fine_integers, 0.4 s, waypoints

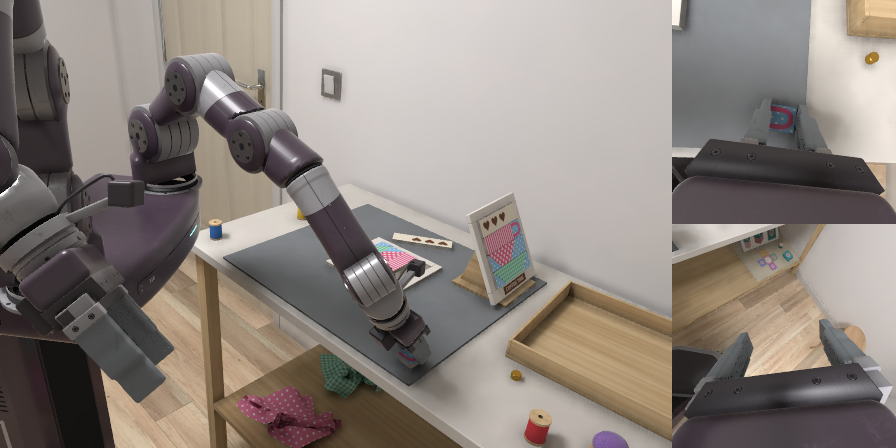R 286 -384 1095, 67 -12 -73, 31 -85 42, 94. L 561 15 833, 39 40 -83, 71 -70 0, 36. Base. Camera 486 -745 1432, -9 90 -44, 99 12 5
28623,-38382,109526,25921,6559,9565,9400,56120,1516,83310,-25892,-10858,-7831,3560,0,0,0

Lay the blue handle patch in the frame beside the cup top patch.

28588,-38369,109541,25903,6559,9574,9400,54884,6325,86389,-27693,-7329,-8348,2975,1,0,1
